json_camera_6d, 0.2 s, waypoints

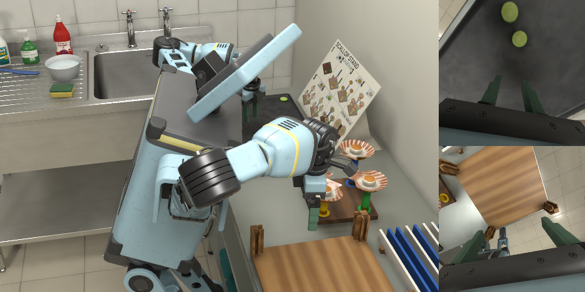R 217 152 1399, 1 83 55, -2 55 -83, 110. L 119 -112 2197, 2 84 54, 70 -40 59, 40. Base. Camera 2092, -1 -83 -55
{"right": {"position": [0.217, 0.152, 1.399], "rotation": [1.000, 0.001, -0.026, -0.022, 0.551, -0.834], "gripper": 0.110}, "left": {"position": [0.119, -0.112, 2.197], "rotation": [-0.713, -0.368, 0.597, 0.701, -0.402, 0.589], "gripper": 0.040}, "base": [0.000, 0.000, 0.000]}

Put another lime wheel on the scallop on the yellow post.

{"right": {"position": [0.217, 0.152, 1.399], "rotation": [1.000, 0.000, -0.027, -0.023, 0.552, -0.834], "gripper": 0.110}, "left": {"position": [0.067, -0.115, 2.251], "rotation": [-0.715, -0.369, 0.593, 0.698, -0.409, 0.587], "gripper": 0.040}, "base": [0.000, 0.000, 0.000]}
